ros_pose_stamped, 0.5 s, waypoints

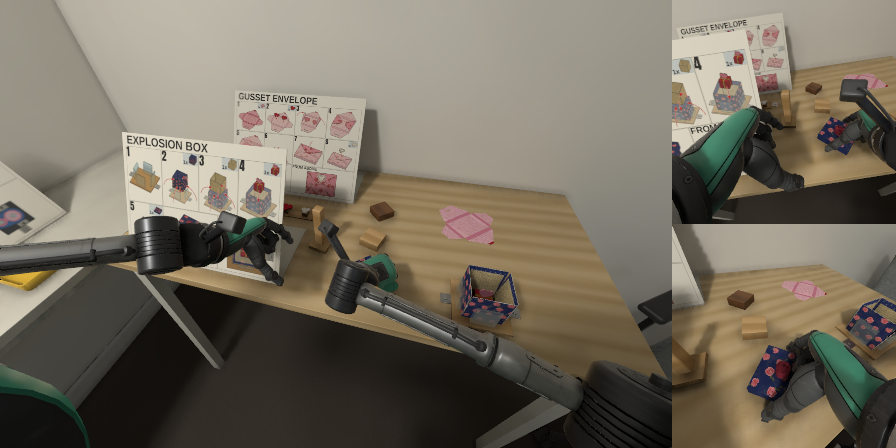R 514 74 19, 36 33 -87, 67 -74 0, 71, tips 15 -12 123, 15 103 124, 7 44 74, -10 40 66, -21 39 59. L 436 223 122, 15 -49 -86, -98 -17 -8, 56, tips 15 2 124, 15 -95 125, 6 -44 74, -10 -41 66, -21 -39 60. Base. Camera 129 23 526, 71 21 -67, 26 -97 -3
right_pose: {position: {x: 0.5135, y: 0.0737, z: 0.0192}, orientation: {x: -0.903, y: -0.348, z: -0.236, w: 0.091}}
right_gripper: {position: 0.0708}
right_thumb: {thumb_x: 0.0147, thumb_y: -0.0123, thumb_z: 0.1227}
right_index: {index_x: 0.0148, index_y: 0.1032, index_z: 0.1245}
right_middle: {middle_x: 0.0066, middle_y: 0.0438, middle_z: 0.0743}
right_ring: {ring_x: -0.0101, ring_y: 0.0399, ring_z: 0.0661}
right_little: {little_x: -0.0214, little_y: 0.0391, little_z: 0.0594}
left_pose: {position: {x: 0.4362, y: 0.2226, z: 0.1224}, orientation: {x: 0.732, y: -0.627, z: 0.227, w: 0.142}}
left_gripper: {position: 0.0558}
left_thumb: {thumb_x: 0.0153, thumb_y: 0.0016, thumb_z: 0.1242}
left_index: {index_x: 0.0149, index_y: -0.0948, index_z: 0.1252}
left_middle: {middle_x: 0.0061, middle_y: -0.0437, middle_z: 0.0740}
left_ring: {ring_x: -0.0096, ring_y: -0.0407, ring_z: 0.0659}
left_little: {little_x: -0.0212, little_y: -0.0393, little_z: 0.0596}
base: {forward: 0.0000, left: 0.0000, turn_left: 0.000}

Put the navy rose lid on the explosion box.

right_pose: {position: {x: 0.5135, y: 0.0736, z: 0.0190}, orientation: {x: -0.903, y: -0.348, z: -0.236, w: 0.091}}
right_gripper: {position: 0.0571}
right_thumb: {thumb_x: 0.0147, thumb_y: -0.0013, thumb_z: 0.1247}
right_index: {index_x: 0.0148, index_y: 0.0984, index_z: 0.1254}
right_middle: {middle_x: 0.0065, middle_y: 0.0437, middle_z: 0.0743}
right_ring: {ring_x: -0.0102, ring_y: 0.0398, ring_z: 0.0661}
right_little: {little_x: -0.0207, little_y: 0.0390, little_z: 0.0596}
left_pose: {position: {x: 0.4359, y: 0.2221, z: 0.1221}, orientation: {x: 0.730, y: -0.630, z: 0.224, w: 0.142}}
left_gripper: {position: 0.0557}
left_thumb: {thumb_x: 0.0154, thumb_y: 0.0010, thumb_z: 0.1242}
left_index: {index_x: 0.0150, index_y: -0.0943, index_z: 0.1251}
left_middle: {middle_x: 0.0061, middle_y: -0.0437, middle_z: 0.0732}
left_ring: {ring_x: -0.0097, ring_y: -0.0407, ring_z: 0.0653}
left_little: {little_x: -0.0207, little_y: -0.0393, little_z: 0.0588}
base: {forward: -0.0002, left: 0.0003, turn_left: -0.001}
